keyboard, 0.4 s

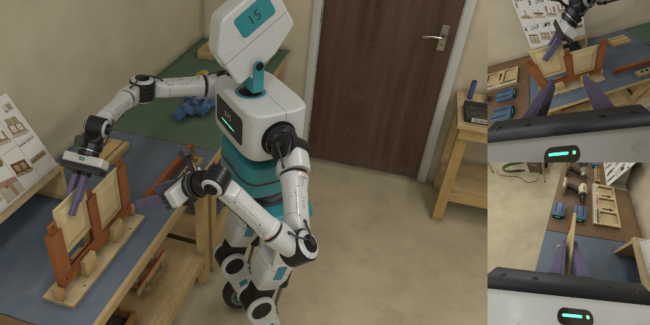R -480 923 1098, -24 68 -69, -95 -1 32, 12. L -239 842 1071, -73 53 42, 50 0 87, 66. Base. Camera 1194, 1 56 83, 100 -2 0

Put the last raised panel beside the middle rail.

R> f33 x12
